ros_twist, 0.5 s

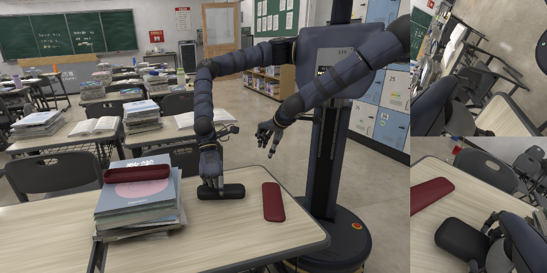R 603 -246 784, -9 11 -99, 84 54 -1, 35, tips 16 13 112, 16 80 111, 6 45 63, -10 43 56, -22 42 51. L 393 -163 859, 20 -26 -95, 79 61 0, 73, tips 15 -2 125, 24 -91 126, 6 -91 125, -10 -40 66, -22 -39 59. Camera 1214 104 1267, -78 -51 -38, -52 85 -7

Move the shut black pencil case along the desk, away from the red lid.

right_twist: {linear: {x: 0.001, y: 0.001, z: -0.005}, angular: {x: 0.00, y: 0.00, z: 0.00}}
right_gripper: {position: 0.041}
right_thumb: {thumb_x: -0.002, thumb_y: -0.029, thumb_z: 0.018}
right_index: {index_x: -0.003, index_y: 0.028, index_z: 0.018}
right_middle: {middle_x: 0.000, middle_y: 0.000, middle_z: 0.000}
right_ring: {ring_x: 0.000, ring_y: 0.000, ring_z: 0.000}
right_little: {little_x: 0.000, little_y: 0.000, little_z: 0.000}
left_twist: {linear: {x: 0.000, y: 0.000, z: 0.000}, angular: {x: 0.00, y: 0.00, z: 0.00}}
left_gripper: {position: 0.074}
left_thumb: {thumb_x: 0.000, thumb_y: 0.000, thumb_z: 0.000}
left_index: {index_x: 0.000, index_y: 0.000, index_z: 0.000}
left_middle: {middle_x: 0.000, middle_y: 0.000, middle_z: 0.000}
left_ring: {ring_x: 0.000, ring_y: 0.000, ring_z: 0.000}
left_little: {little_x: 0.000, little_y: 0.000, little_z: 0.000}
